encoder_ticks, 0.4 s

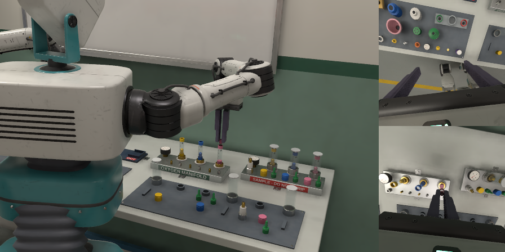R joints 102 49 -109 71 -79 84 -142, 552 -377 898, 0 0 -100, -30 -95 0, 11. L joints 104 40 -83 117 -73 99 -101, 366 141 1008, 0 0 -100, 0 -100 0, 128. Torso joints 323. Base. Camera -821 -373 1435, 94 8 -34, 9 -100 3
3210,2602,810,2855,1146,2999,430,11,3235,2508,1107,3381,1223,3180,897,128,323,0,0,2048

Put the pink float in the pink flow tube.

3196,2603,808,2858,1141,2983,434,8,3235,2508,1107,3381,1223,3180,897,128,323,0,0,2048
